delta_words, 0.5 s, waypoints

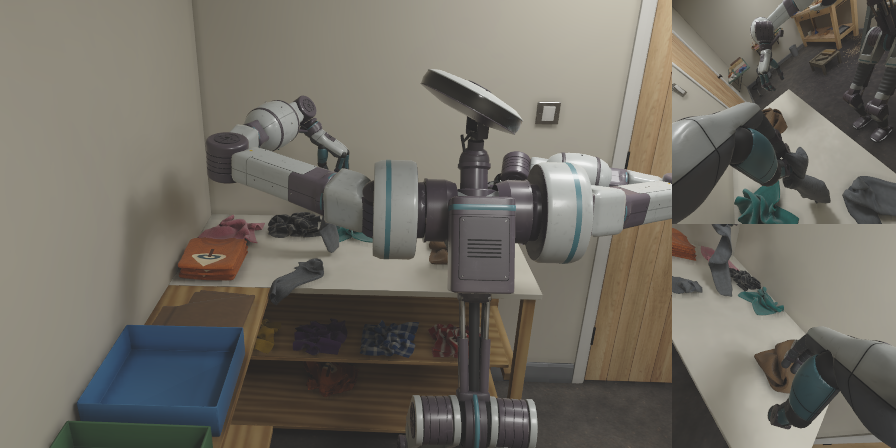R 456 811 1819, 0 100 1, -39 -1 92, 70, tips 21 13 153, 30 103 154, 6 104 154. L -11 711 1971, 0 100 -1, -98 0 21, 0, tips 20 -45 153, 30 -63 155, 7 -59 153. Base. Camera 1815, 0 41 91, 100 0 0

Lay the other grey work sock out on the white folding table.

R right 18 near 1 tipaway 0 open 1t500499500i500500500m500500500 L right 111 down 144 near 93 cw 15t506466485i498524489m500508495 B500500500
